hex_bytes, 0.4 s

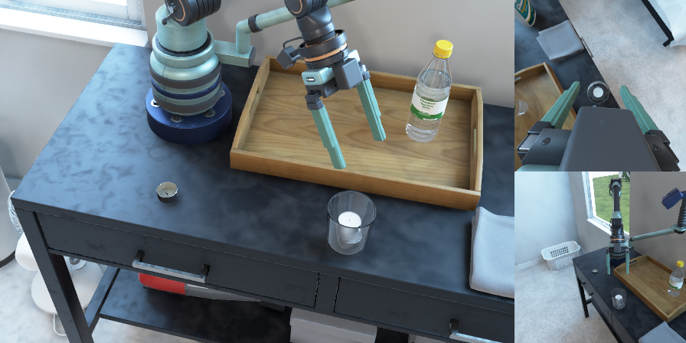R 157 683 689, 37 84 -41, -74 0 -67, 78. Camera 1673, 1 73 68, 100 -1 0

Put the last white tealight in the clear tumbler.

8257FF7BB7FB8737FD078
